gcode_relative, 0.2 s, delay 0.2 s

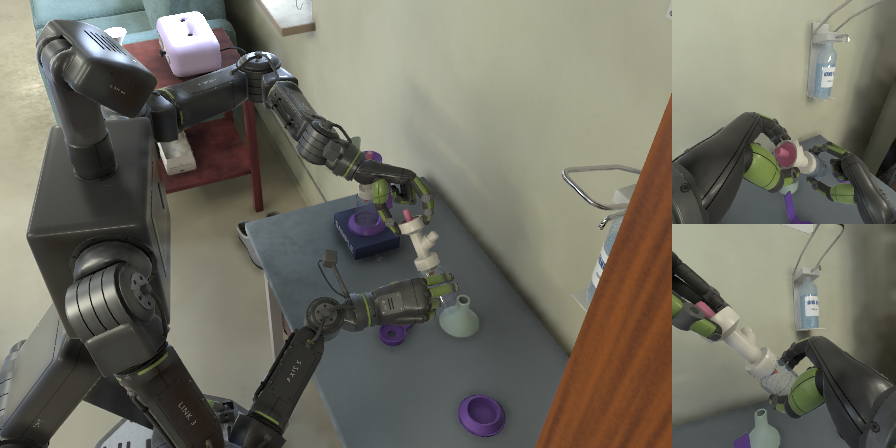R 569 -98 171, 77 46 -45, 64 -45 62, 44, tips 15 17 124, 23 76 125, 6 76 125, -10 42 56, -22 42 51. L 536 -19 262, 26 -64 -73, -95 -4 -30, 38, tips 17 -20 124, 24 -73 125, 7 -72 125, -10 -43 56, -22 -42 51. Base. Camera 242 -893 1095, 13 73 -68, 98 -17 0

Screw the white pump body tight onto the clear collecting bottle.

T1 G91 G1 X1.0 Y0.4 Z-0.1 A-2.6 B4.9 C5.8 S29.2
T2 G91 G1 X0.4 Y-1.4 Z0.7 A8.1 B-11.6 C-17.3 S22.5
